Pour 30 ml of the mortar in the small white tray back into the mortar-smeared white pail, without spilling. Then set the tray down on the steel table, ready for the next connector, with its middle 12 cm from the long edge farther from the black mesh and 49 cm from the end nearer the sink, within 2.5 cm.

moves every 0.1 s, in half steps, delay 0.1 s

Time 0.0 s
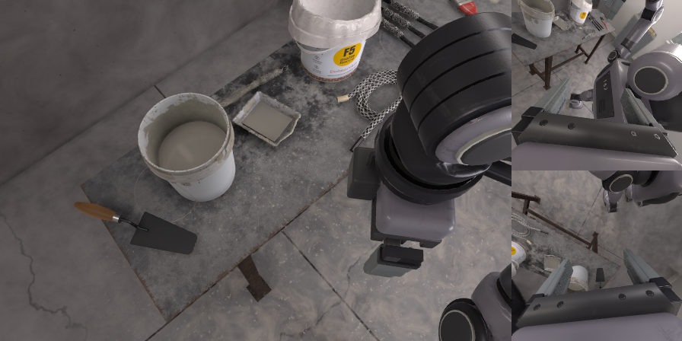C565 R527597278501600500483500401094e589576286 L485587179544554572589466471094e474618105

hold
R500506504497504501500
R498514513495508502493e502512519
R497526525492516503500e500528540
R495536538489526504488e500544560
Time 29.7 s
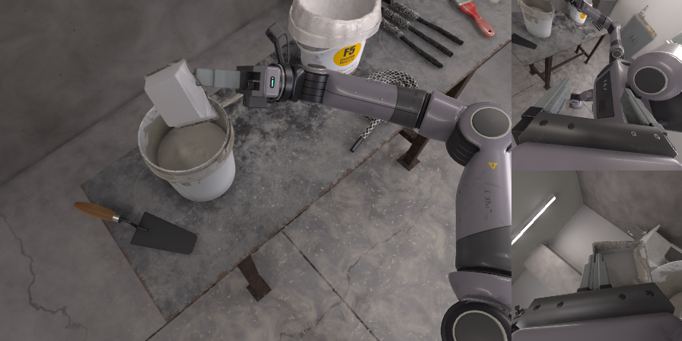C565 R466617347409462482459568560002e580632323 L485587179544554572589466471094e474619105

hold
hold
hold
hold
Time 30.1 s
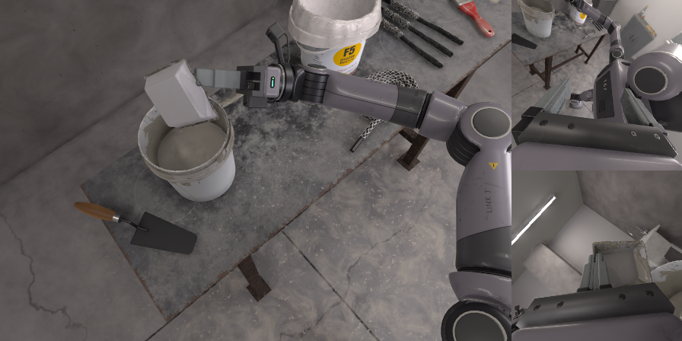C565 R466617347409462482459568560002e580632323 L485587179544554572589466471094e474619105

hold
hold
hold
hold
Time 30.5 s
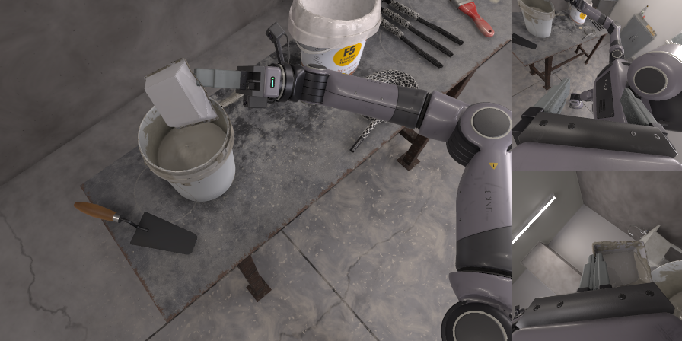C565 R466617347409462482459568560002e580632323 L485587179544554572589466471094e474619105

hold
hold
hold
hold
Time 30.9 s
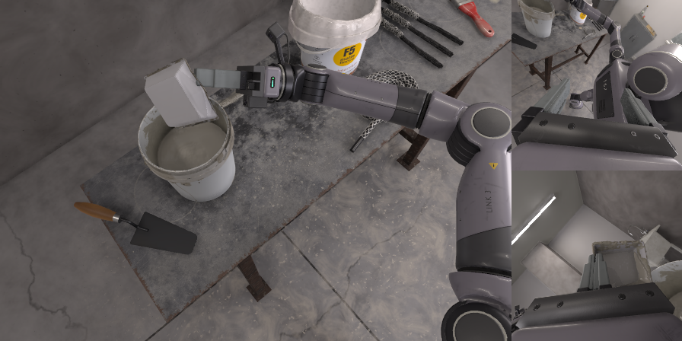C565 R466617347409462482459568560002e580632323 L485587179544554572589466471094e474619105

hold
hold
hold
hold
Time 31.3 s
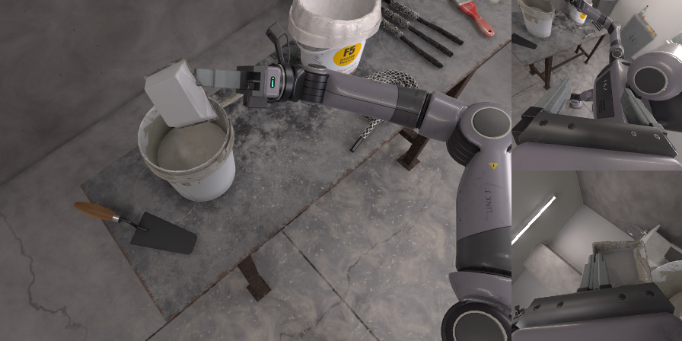C565 R466617347409462482459568560002e580632323 L485587179544554572589466471094e474619105

hold
hold
hold
hold
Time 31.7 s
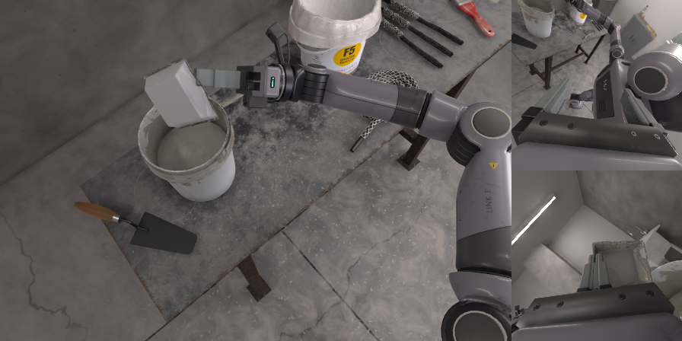C565 R466617347409462482459568560002e580632323 L485587179544554572589466471094e474619105

hold
hold
R496498494504500497500
R494496484510500494500
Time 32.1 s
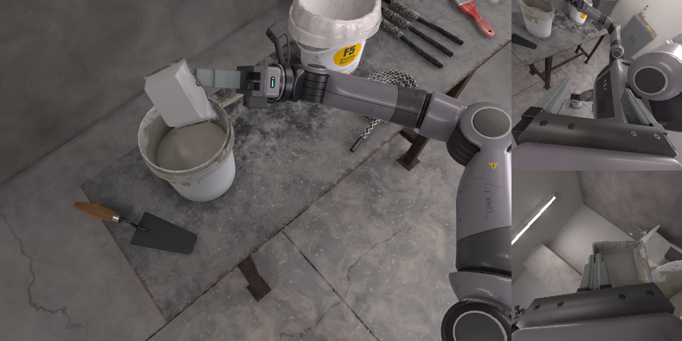C565 R465617346409463482460568561002e580632323 L485587179544554572589466471094e474619105

R492492471520500487500
R490488462526500484500
R487490458529498481500
R484492459530496479500
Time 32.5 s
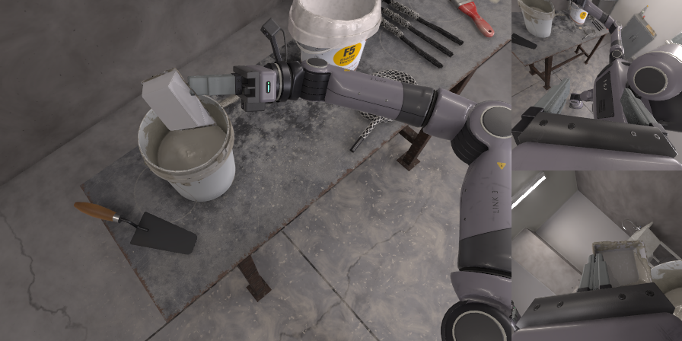C565 R463615339406477476467560572002e581630323 L485587179544554572589466471094e474619105

R482496460532494480500
R481500462532492480500
R480504464531492482500
R482504464531492482500
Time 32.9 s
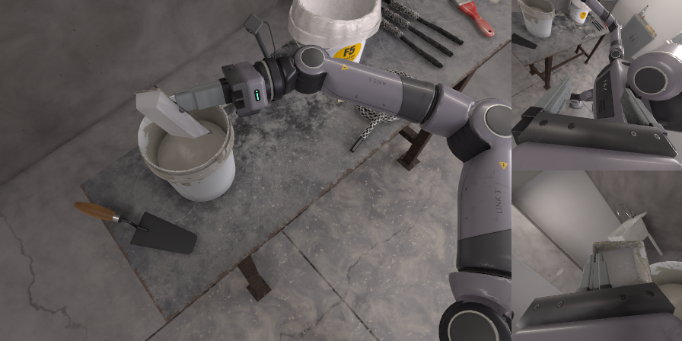C565 R459615330405497468470546584002e578630323 L485587179544554572589466471094e474618105

R483506463534490481500
R485510466533492483500
R490512471533492483500e460534505 Le500502500
R496508471533492483500
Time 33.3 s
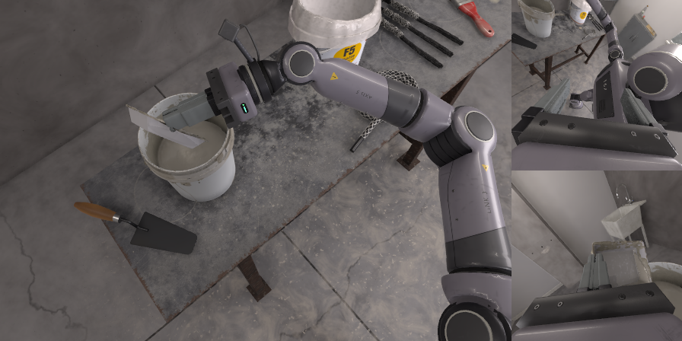C565 R457617323409518464470528591002e570637324 L484587179544554572589466471094e474619105

R509508478534492485500
R522516486534492485500
R538516496534490485500
R548516501534490485500
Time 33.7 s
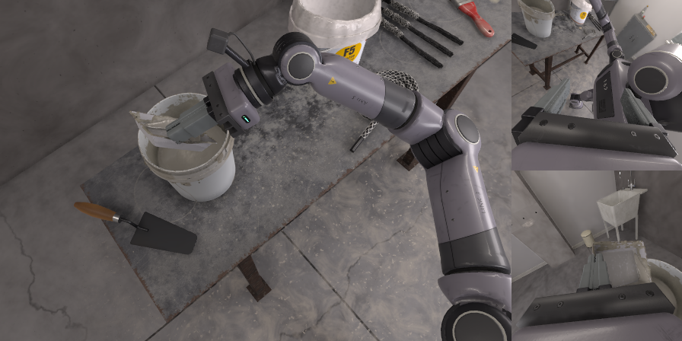C565 R461620320414537466466508594002e569637325 L485587179544554572589466471094e474619105

R564516509536490486500
R578520518536490486500
R591522529533492487500e587442478
R600524538531492491500e591448469
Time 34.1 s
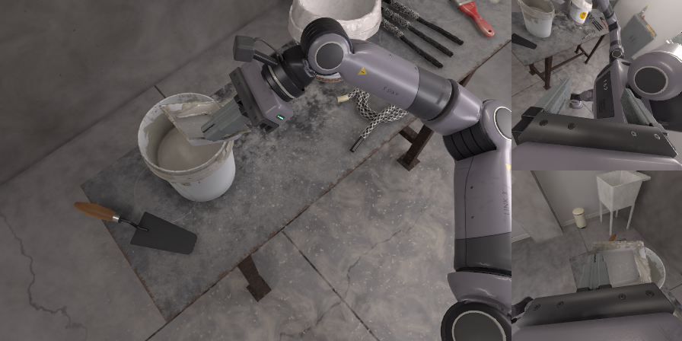C565 R477624324420553472460487591002e583627322 L485587179544554572589466471094e474619105

R602526541529492492500
R603528544529492490500
R600532542529492490500
R601536545529492492500
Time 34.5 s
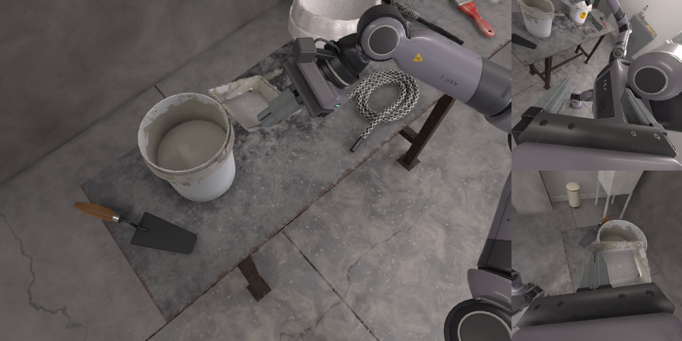C565 R499630333425563481453470583002e601620313 L485587179544554572589466471094e474619105

R599538544529492492500
R596542545529494492500
R591552542529494492500
R579562539524494492500
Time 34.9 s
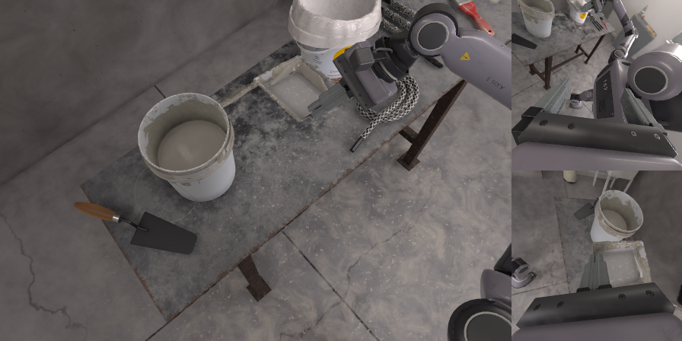C565 R519640343429570491448456573002e613621305 L485587179544554572589466471094e474619105

R551582527517496493500
R522600513511498496500
R501608503
R490608497
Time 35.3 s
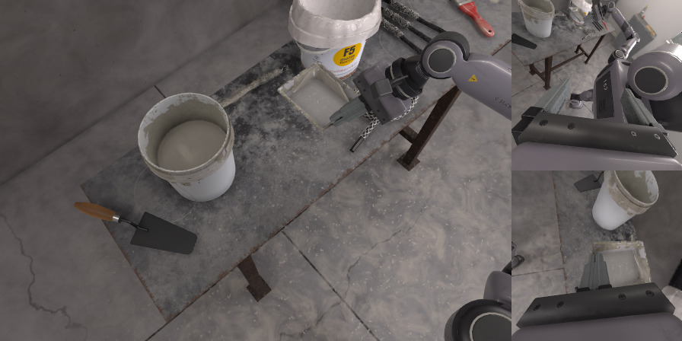C565 R526660346431572496445451568002e618626301 L485587179544554572589466471094e474619105

R486604497
R484604497501500498500
R482596496
R483590494
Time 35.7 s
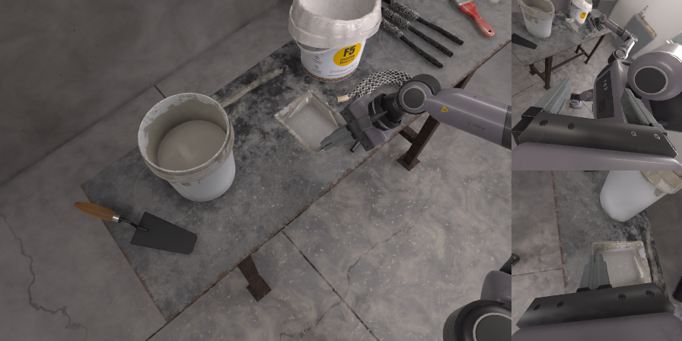C565 R522682345431572496445451568002e616630304 L485587179544554572589466471094e474619105

R488580497
R490566497
R495548497
R498530499
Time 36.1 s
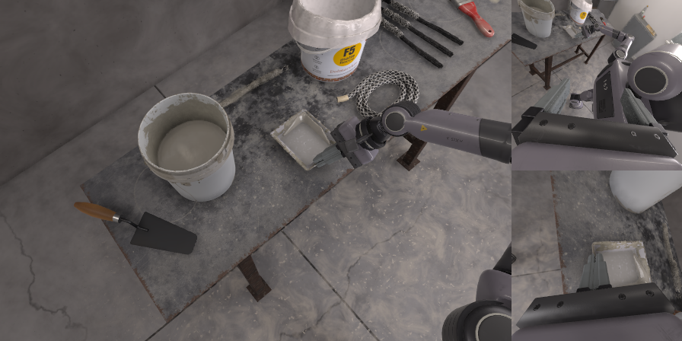C565 R519697345431572496445451568002e613634307 L484587179544554572589466471094e474619105

R502514501
hold
R502508501
hold
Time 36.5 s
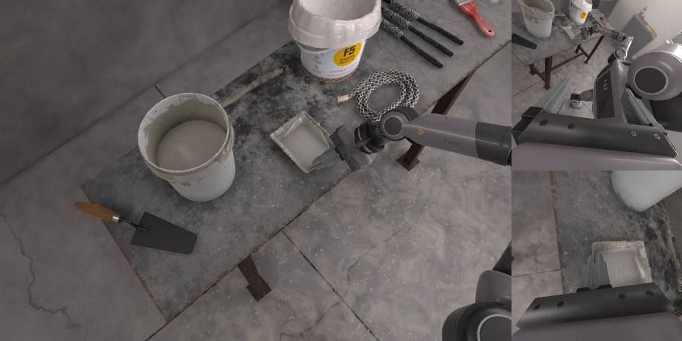C565 R519698345430572497446450568002e613634307 L485587179544554572589466471094e474619105

hold
R502508501499500497520
hold
hold
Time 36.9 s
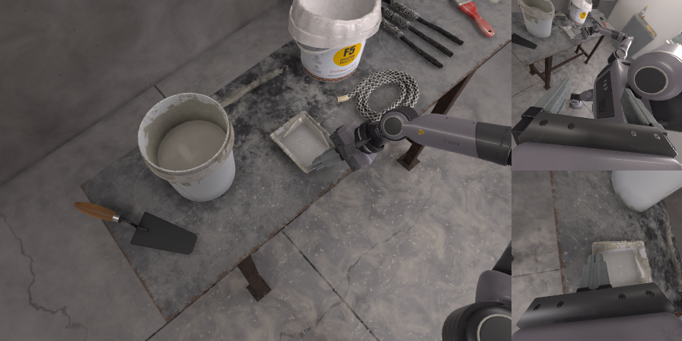C565 R519698345430572497446450568002e613634307 L485587179544554572589466471094e474619105

hold
hold
hold
hold
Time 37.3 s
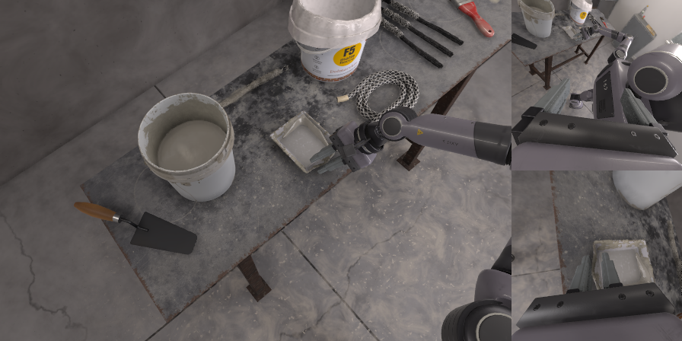C565 R519699345431572496445451568022e613634307 L485587179544554572589466471094e474619105

R503488495
R507476490500500500506e515498487
R515458487
R522442486500500500523
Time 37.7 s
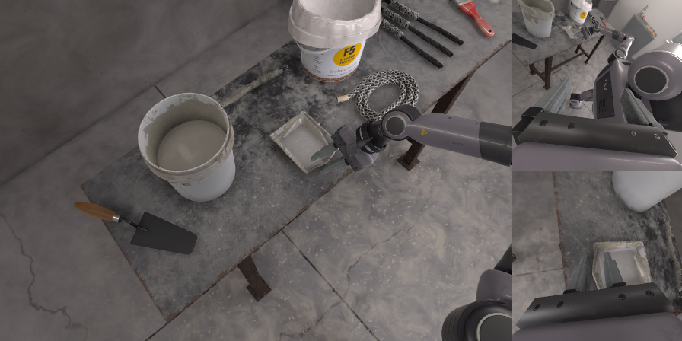C565 R521694343431572497445451568028e616633304 L485587179544554572589466471094e474618105

R530432499
R535426515497500501509
R532438520
R523456516
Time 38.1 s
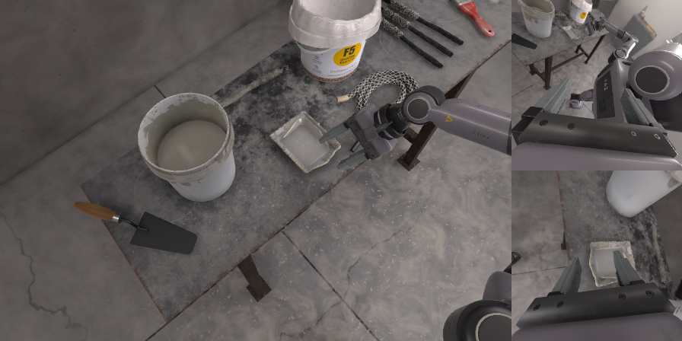C565 R528680345431572496445452568060e620630300 L485587179544554572589466471094e474618105

R512476508
R505490504
hold
hold
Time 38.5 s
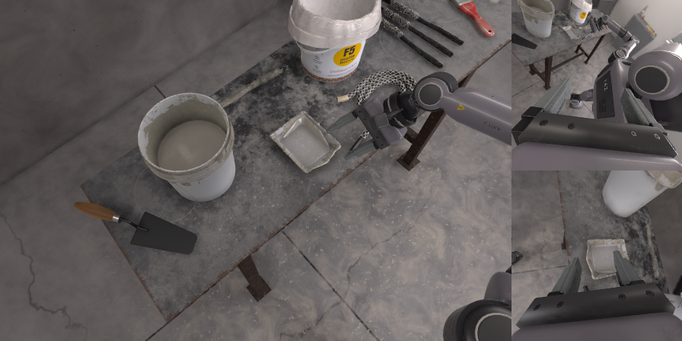C565 R530676346431572496445452568060e621629299 L485587179544554572589466471094e474618105

hold
hold
hold
hold
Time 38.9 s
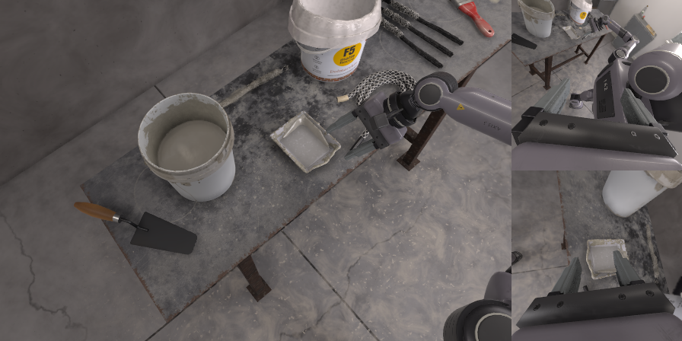C565 R530676346431572496445452568060e621629299 L485587179544554572589466471094e474618105

hold
hold
hold
hold
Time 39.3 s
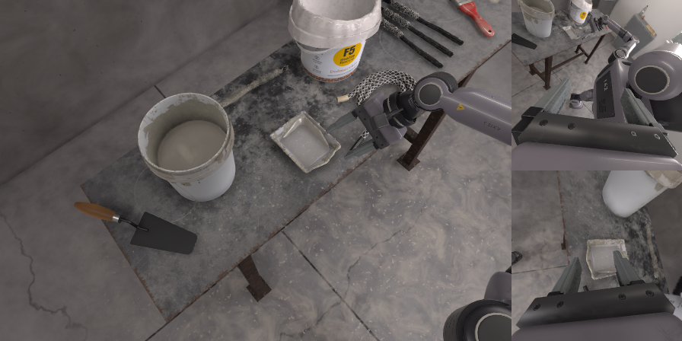C565 R530676346431572496445452568060e621629299 L485587179544554572589466471094e474618105

hold
hold
hold
hold
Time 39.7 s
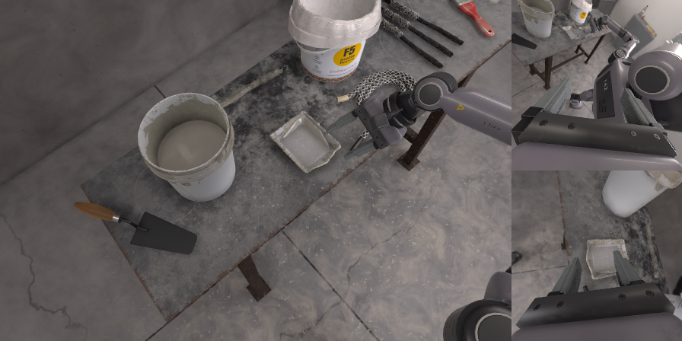C565 R530676346431572496445452568060e621629299 L485587179544554572589466471094e474618105

hold
hold
hold
hold
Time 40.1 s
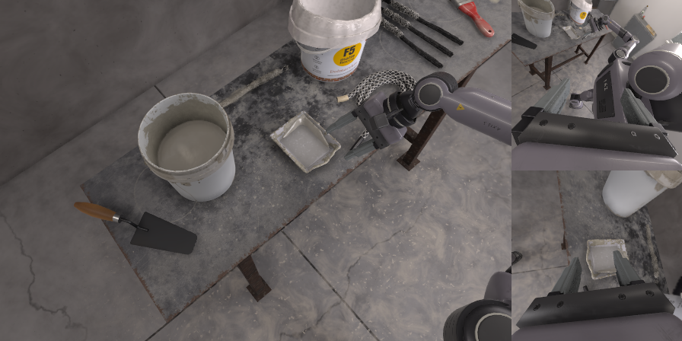C565 R530676346431572496445452568060e621629299 L485587179544554572589466471094e474618105

done
